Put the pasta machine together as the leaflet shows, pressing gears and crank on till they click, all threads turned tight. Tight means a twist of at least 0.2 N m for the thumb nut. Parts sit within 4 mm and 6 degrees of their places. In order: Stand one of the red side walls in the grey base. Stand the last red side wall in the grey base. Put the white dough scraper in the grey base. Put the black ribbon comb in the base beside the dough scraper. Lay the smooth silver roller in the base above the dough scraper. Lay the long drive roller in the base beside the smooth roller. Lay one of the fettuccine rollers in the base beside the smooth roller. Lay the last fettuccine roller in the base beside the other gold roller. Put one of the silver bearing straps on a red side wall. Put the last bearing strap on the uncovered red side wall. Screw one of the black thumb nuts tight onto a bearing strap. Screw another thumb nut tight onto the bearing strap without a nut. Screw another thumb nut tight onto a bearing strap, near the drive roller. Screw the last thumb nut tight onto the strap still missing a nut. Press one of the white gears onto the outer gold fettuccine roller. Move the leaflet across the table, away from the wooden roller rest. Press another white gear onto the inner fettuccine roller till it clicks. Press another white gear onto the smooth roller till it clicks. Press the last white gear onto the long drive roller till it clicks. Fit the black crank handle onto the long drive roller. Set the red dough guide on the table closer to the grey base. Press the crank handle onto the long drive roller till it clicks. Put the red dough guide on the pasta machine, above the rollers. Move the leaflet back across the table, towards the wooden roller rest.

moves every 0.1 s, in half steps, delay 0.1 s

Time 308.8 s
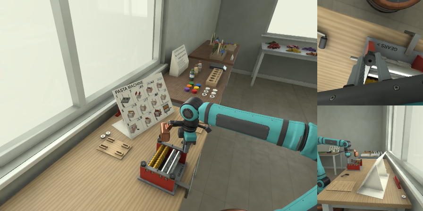C532 R541659408500600500498500400023

R501498498502630501500
R501498498502632501500
R501498498502632501500
R501498498502632501500
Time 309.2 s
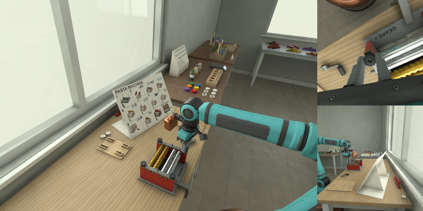C532 R541659409500600500427500432023

R501498498500632500500
R501498498500632500500
R501498498500630500500
R501498498500630500500
